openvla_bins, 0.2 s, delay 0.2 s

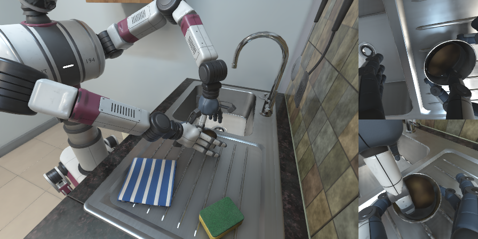R 104 67 647, 75 19 64, 48 51 -71, 76, tips 0 -52 145, 23 78 145, 0 42 146, -23 78 145. L 114 31 692, 2 80 60, -59 49 -64, 123, tips 0 67 149, 23 -74 147, 0 -74 147, -23 -74 147. Camera 1375, 0 -81 -58

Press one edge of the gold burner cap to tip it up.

128 128 128 128 128 128 123 128 128 128 128 128 128 128 128 128 128 128 128 128 129 132 128 128 128 228 128 131 128 128 128 128 128 128 128 128 128 128
